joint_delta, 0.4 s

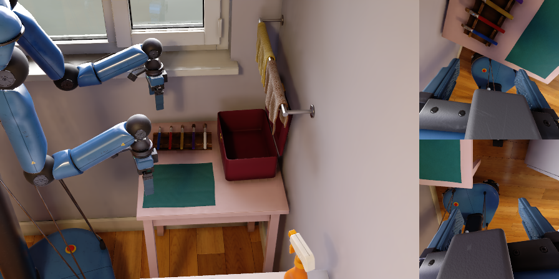R joints 4 -4 120 0 -115 -4, 393 -239 251, 1 0 -100, 0 -100 0, 94. L joints -5 18 92 0 -110 5, 536 172 252, 0 0 -100, 0 -100 0, 94. Torso joints 802. Base. Camera 205 -1438 1468, 24 71 -66, 95 -32 0

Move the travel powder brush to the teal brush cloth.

R501498503500500499500 L499498504500499501500 B563525409
